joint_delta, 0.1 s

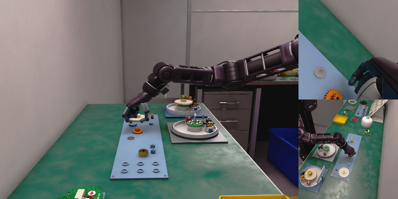R joints 56 39 -51 76 54 -61 12, 626 -210 40, 0 1 -100, 96 27 0, 15, tips 14 20 91, 14 59 92, 5 37 62, -9 34 55, -18 33 50. Torso joints 595. Base. Camera 445 591 332, 16 -96 -24, -99 -16 -1

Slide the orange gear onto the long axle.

R496500500500498504501501t501500500i500500500m500500499r500500500l500500500
